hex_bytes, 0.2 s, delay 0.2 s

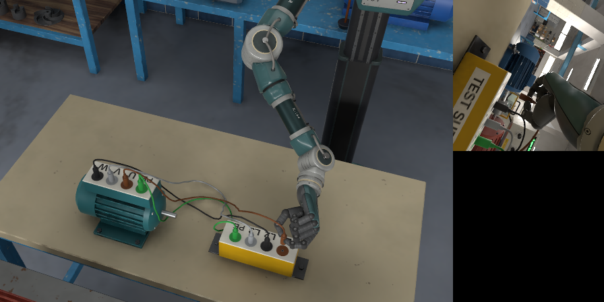R 130 1026 641, -81 21 -55, 56 -2 -83, 2, tips 18 34 106, 19 57 108, 6 45 63, -10 43 56, -22 42 51. Base. Camera 1163, 0 75 67, 100 0 0

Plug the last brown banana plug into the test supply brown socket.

86C7FB8058047EE7F0FFF800800800800800800800800800800800800800800800800800800
